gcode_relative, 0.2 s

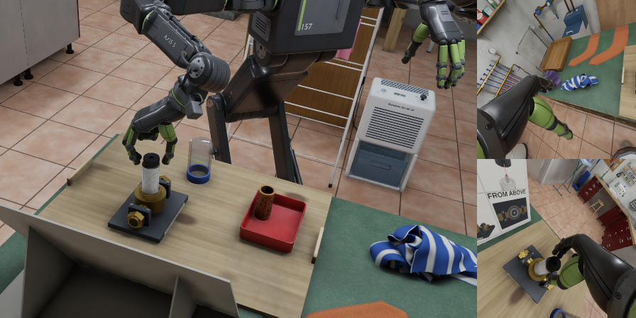R 397 -579 165, 2 2 -100, -43 -90 -3, 42, tips 15 18 124, 24 75 125, 7 75 125, -10 40 66, -21 39 60. L 505 -11 364, 0 0 -100, -100 0 0, 96, tips 15 12 123, 21 -106 124, 4 -106 125, -13 -107 122, -28 -104 102. Base. Camera 1204 -846 777, -71 41 -57, 42 90 12

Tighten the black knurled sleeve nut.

T1 G91 G1 X-0.3 Y0.2 Z0.3 A-0.1 B-0.5 C25.4 S42.3
T2 G91 G1 X-0.4 Y0.2 Z0.1
